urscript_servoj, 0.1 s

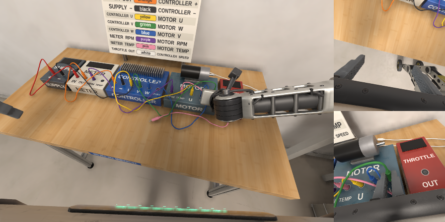R joints 79 42 -112 121 13 -81 109, 483 -168 89, 78 -13 -61, -17 -99 -1, 11. L joints -25 66 51 127 83 -111 10, 293 429 216, 20 -3 -98, -15 -99 0, 110. Torso joints 480. Base. Head 2 54. Camera 111 3 483, 58 2 -81, 3 -100 0
servoj([1.3765, 0.7251, -1.9517, 2.1063, 0.2354, -1.4207, 1.9056]) # right
rq_move(230) # right
servoj([-0.4298, 1.1433, 0.8885, 2.2117, 1.4434, -1.9320, 0.1799]) # left
rq_move(0) # left
set_torso([0.480])
set_base([0.000, 0.000, 0.0000])
set_head([0.0336, 0.9496])

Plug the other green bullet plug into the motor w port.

servoj([1.3579, 0.7185, -1.9575, 2.0826, 0.2269, -1.4021, 1.9108]) # right
rq_move(255) # right
servoj([-0.4286, 1.1504, 0.8818, 2.2077, 1.4447, -1.9273, 0.1828]) # left
set_base([0.000, 0.000, 0.0004])
